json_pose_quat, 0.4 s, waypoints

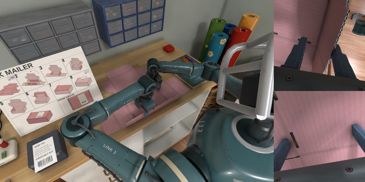R 526 -68 15, 1 0 -100, 1 100 0, 110. L 401 79 76, 11 1 -99, -99 0 -11, 44. Base. Camera 29 325 706, 59 -34 -73, -53 -84 -4
{"right": {"position": [0.526, -0.068, 0.015], "rotation": [0.007, 0.006, 1.000, 0.001], "gripper": 0.110}, "left": {"position": [0.401, 0.079, 0.076], "rotation": [0.043, -0.707, 0.705, -0.034], "gripper": 0.044}, "base": [0.000, 0.000, 0.000]}

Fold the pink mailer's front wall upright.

{"right": {"position": [0.524, -0.068, -0.002], "rotation": [-0.001, -0.001, 1.000, 0.006]}, "left": {"position": [0.463, 0.079, 0.056], "rotation": [0.031, -0.709, 0.704, -0.023]}}
